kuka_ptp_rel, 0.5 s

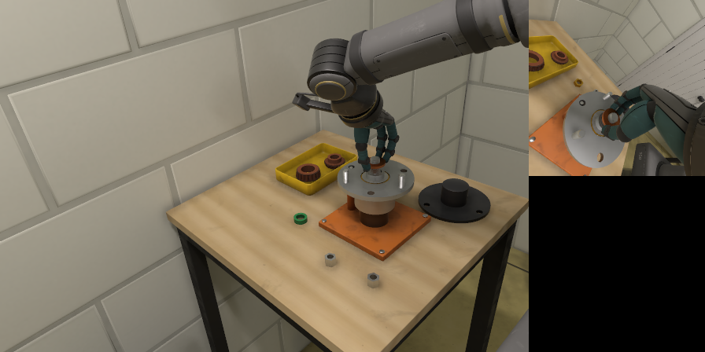R joints -48 18 -31 97 -26 81 114, 448 41 137, 0 0 -100, 0 -100 0, 29, tips 13 19 104, 20 60 105, 5 60 105. Torso joints 449. Base. Camera 67 562 504, 69 -52 -51, -65 -75 -12

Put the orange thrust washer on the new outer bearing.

PTP_REL {A1 0.11, A2 0.87, A3 0.21, A4 1.30, A5 0.25, A6 -1.83, A7 0.97}
GRIP(13.9)
